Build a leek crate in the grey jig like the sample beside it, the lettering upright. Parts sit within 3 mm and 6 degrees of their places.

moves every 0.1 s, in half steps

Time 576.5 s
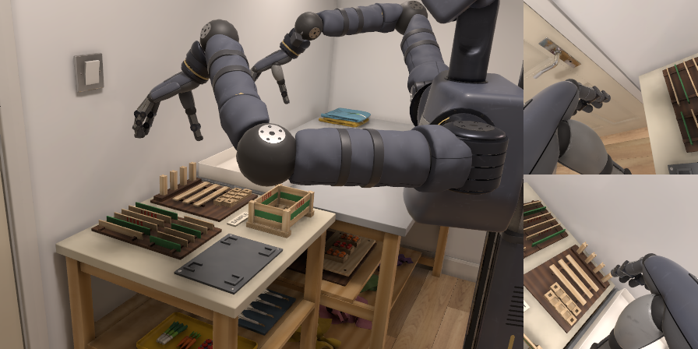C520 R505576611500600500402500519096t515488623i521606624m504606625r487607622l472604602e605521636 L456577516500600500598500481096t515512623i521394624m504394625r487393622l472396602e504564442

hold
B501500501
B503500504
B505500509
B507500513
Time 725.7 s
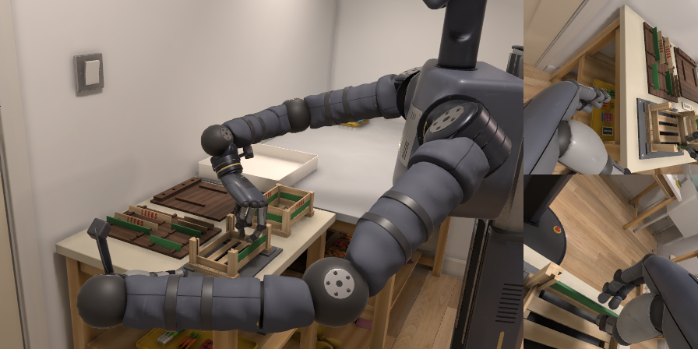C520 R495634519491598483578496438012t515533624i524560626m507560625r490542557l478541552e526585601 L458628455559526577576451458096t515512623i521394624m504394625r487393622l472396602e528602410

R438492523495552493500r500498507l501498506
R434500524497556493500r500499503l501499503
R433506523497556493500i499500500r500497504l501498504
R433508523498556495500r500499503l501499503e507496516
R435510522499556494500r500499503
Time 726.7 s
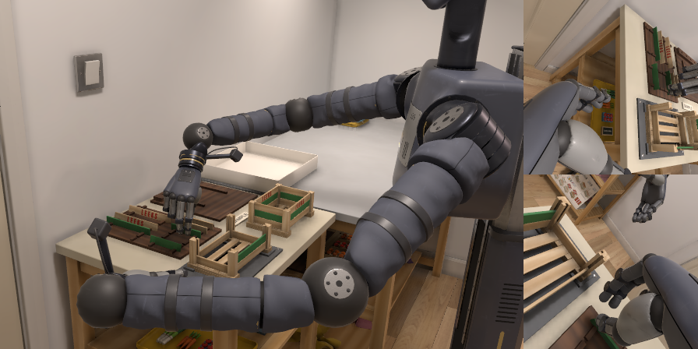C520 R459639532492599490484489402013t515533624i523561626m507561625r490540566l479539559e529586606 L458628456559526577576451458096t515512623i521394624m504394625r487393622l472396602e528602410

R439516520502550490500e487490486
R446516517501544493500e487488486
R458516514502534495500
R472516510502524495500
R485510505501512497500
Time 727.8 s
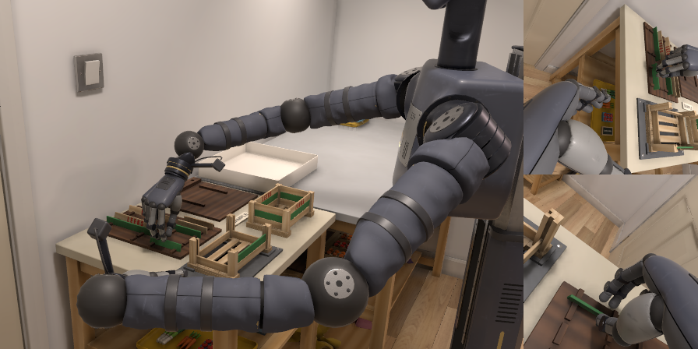C520 R448646536496600494452493413013t515533624i523561626m507561625r490540566l479539559e526586601 L458628456559526577576451458096t515512623i521394624m504394625r487393622l472396602e528602410

R502518499
R499512498
R498508496
hold
hold
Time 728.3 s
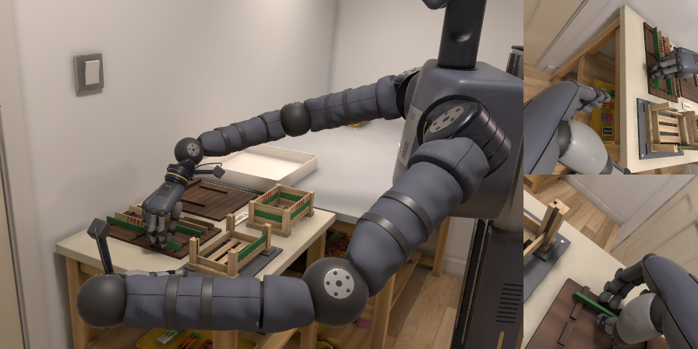C520 R448649536496600493452492413013t515533624i523561626m507561625r490540566l479539559e526588600 L458628456559526577576451458096t515512623i521394624m504394625r487393622l472396602e528602410

hold
Rt500505500i500495500m500495500
hold
Rt500505500i500494500m500495500
Rt500505500i500494500m500495500
Rt500504500i500494500m500495500
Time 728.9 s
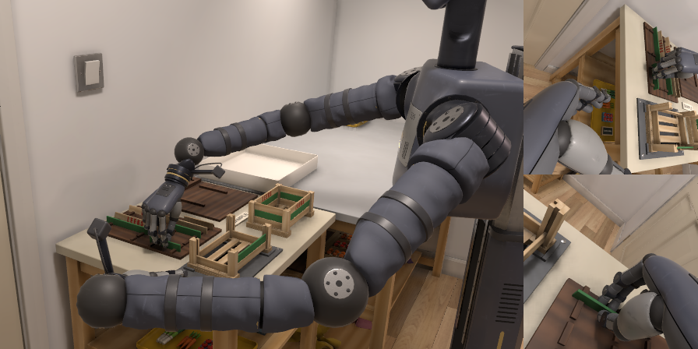C520 R448649536496600494452492413002t515538625i524555626m507555625r490540566l479539559e526588600 L458628456559526577576451458096t515512623i521394624m504394625r487393622l472396602e528602410

Rt500501499i500498499m500499499
Rt500506497i499497498m499499498r500500499l500501499
Rt501510496i499497498m499498498r500500497l501500497
R502490499
R505474496t501508498i499496498m500497499r500500497l501500497
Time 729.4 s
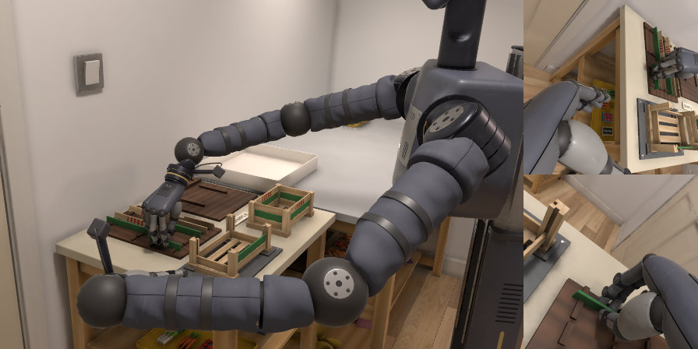C520 R448648536496600494452492413000t515539624i524554626m506555625r490540564l479539557e526587600 L458628456559526577576451458096t515512623i521394624m504394625r487393622l472396602e528602410

R517456484r500500497l501500497
R538444466m500496498
R555438450r500500497l500500498e501458528
R564438442
R569446439r500501497l500501498
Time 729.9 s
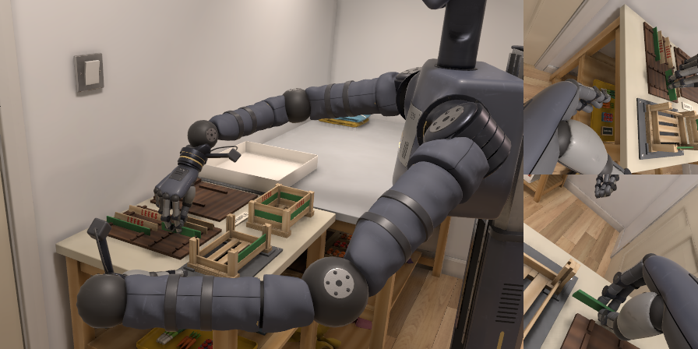C520 R459634526496600494452492413000t515539624i524554625m507555625r491540560l479539554e527579606 L458628456559526577576451458096t515512623i521394624m504394625r487393622l472396602e528602410

R572460436
R570476436
R566492441r499501498l500501499
R553508453e492498486
R536514467
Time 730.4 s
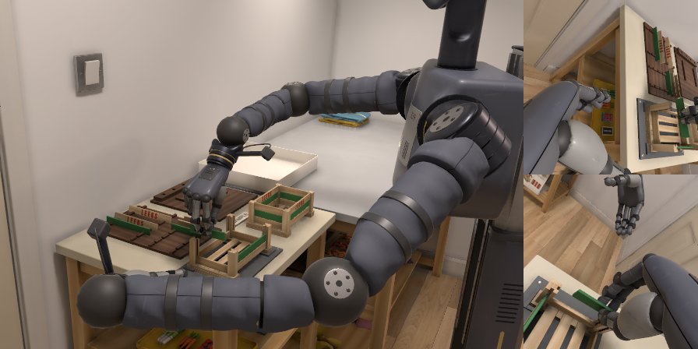C520 R477629510496600494452493413000t515539624i524554625m507555625r490541557l479541552e525575605 L458628456559526577576451458096t515512623i521394624m504394625r487393622l472396602e528602410

R520512480r500502499l500501499
R508506492
R502502499
hold
hold
R501504502504504500500
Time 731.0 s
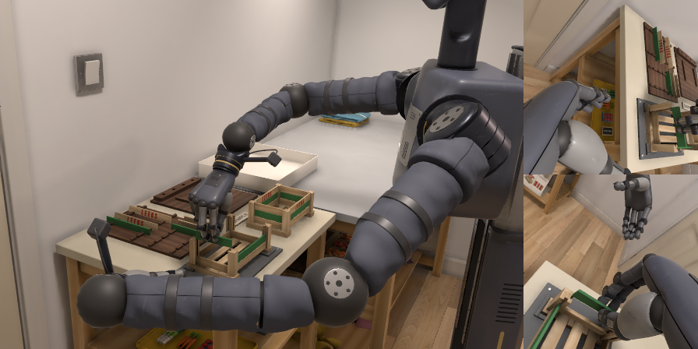C520 R479631507496600494452492413000t515539624i524554625m507555625r490543556l478542551e525576604 L458628456559526577576451458096t515512623i521394624m504394625r487393622l472396602e528602410

R501508502508506503500
R500510500
R500512500
R500520500
R503530501
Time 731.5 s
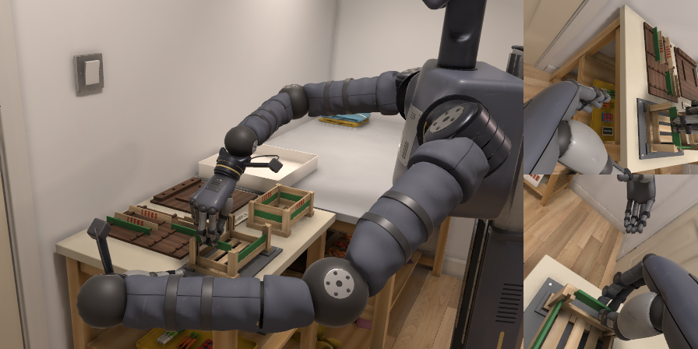C520 R479634508495600497450495414000t515539624i524554625m507555625r490543556l478542551e525577603 L458628456559526577576451458096t515512623i521394624m504394625r487393622l472396602e528602410

R503534501
R500530500
R500524500
R500518500
hold
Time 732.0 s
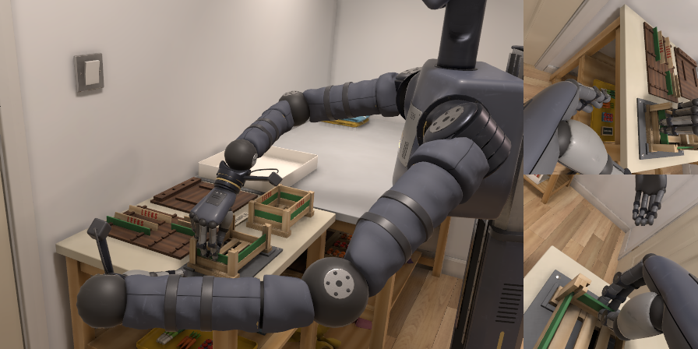C520 R479641508495600497450495414000t515539624i524554625m507555625r490543556l478542551e525581603 L458628456559526577576451458096t515512623i521394624m504394625r487393622l472396602e528602410

hold
hold
Rt501506498i499497499m500497499
Rt500502500i500499500m500499500
R500500500502500499500t500499500i500501500m500501500
R500494500t500498500i500502500m500502500
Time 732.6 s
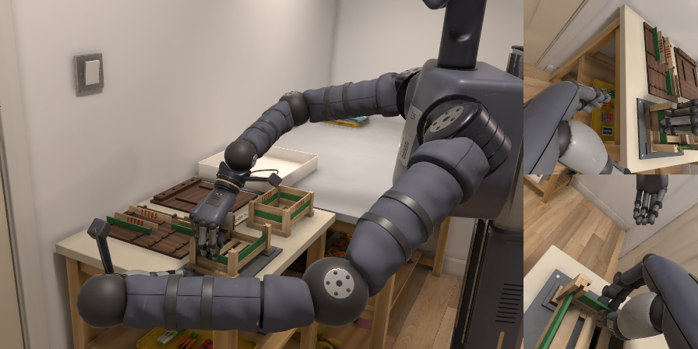C520 R479641508495600498450496414002t515538624i524555625m507555625r490543556l478542551e525581602 L458628456559526577576451458096t515512623i521394624m504394625r487393622l472396602e528602410

R499474503t500497500i500503500m500504500
R494452511t500496500i500504500m500504500
R481442541498500501500i500504500r500499502l500499501e507462532
R467450574497498499500i500503500m500502500r500497503l501497503e519464548
R456478598r500499505l500498505e527480552
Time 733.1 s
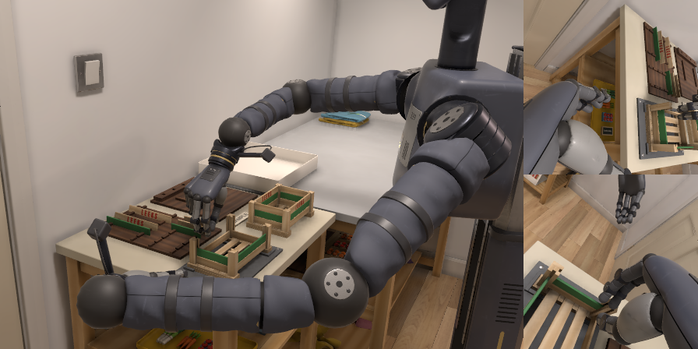C520 R474630519495600497451495413011t515534624i524560625m507560625r490541558l479540553e527574609 L458628456559526577576451458096t515512623i521394624m504394625r487393622l472396602e528602410

R452512606t500499500i500501500r500499503
R451532607499498498500r500500502l500500502
R452538604497498497500r500500504l500501503
R457540597
R461540587
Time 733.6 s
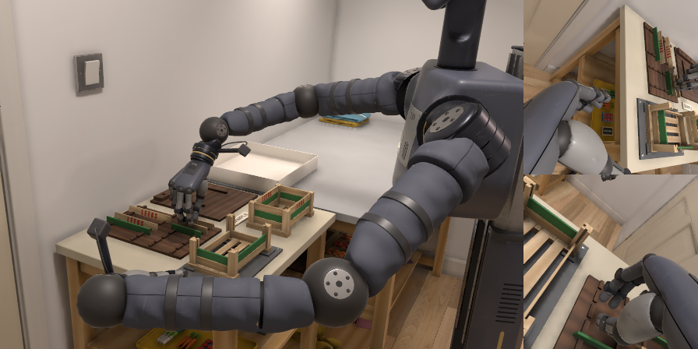C520 R462639546497600495451494413012t515533624i524561625m507560625r490541564l478540558e535579618 L458628456559526577576451458096t515512623i521394624m504394625r487393622l472396602e528602410

R472534567500498500500r500500502l501500501
R482526543
R492516521r500499501
Rr500499501l500499501
hold
R499498498
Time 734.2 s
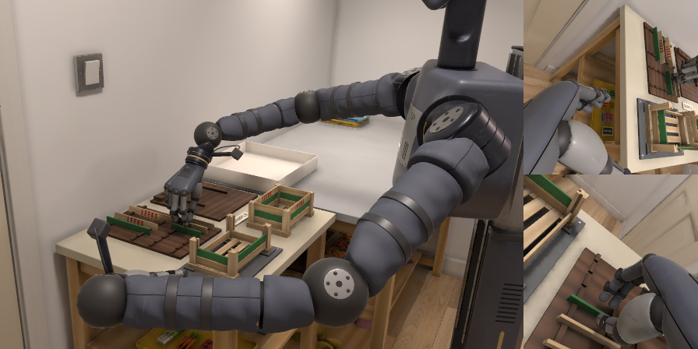C520 R458644555497600495452494412012t515533624i524561625m507560625r490540566l479539559e536583618 L458628456559526577576451458096t515512623i521394624m504394625r487393622l472396602e528602410

R499500498
R497512499
R497522499498500501500
R497522499e498506495
R498518501
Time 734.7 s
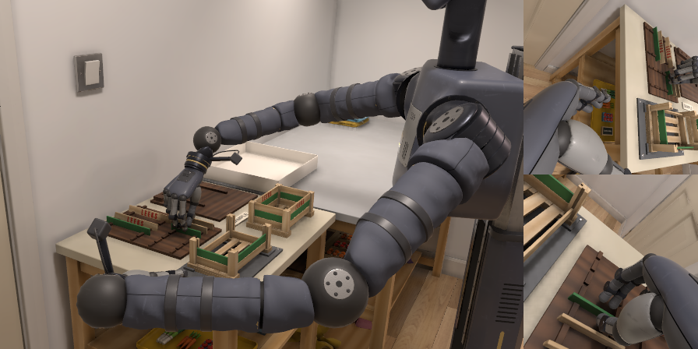C520 R458647554497600494452493412012t515533624i524561625m507560625r490540566l478539559e536584617 L458628456559526577576451458096t515512623i521394624m504394625r487393622l472396602e528602410

R500510500
R502506499
hold
hold
hold
Rt500505500i500495500m500495500
